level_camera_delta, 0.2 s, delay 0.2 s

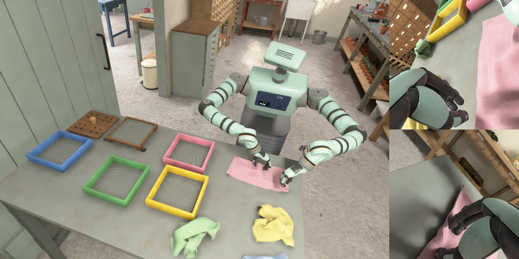R 365 845 764, 0 100 0, 95 0 -32, 31, tips 13 17 104, 18 61 105, 3 61 105. L 436 795 625, 0 100 -1, 93 1 36, 8, tips 12 -29 104, 18 -50 105, 3 -50 105. Base. Camera 858, 3 63 77, 100 -4 0

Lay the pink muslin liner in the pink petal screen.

R500501500500500500501t500499500i500500500m500500500 L477504512501520499539t500521500i500479500m500479500 B500500500
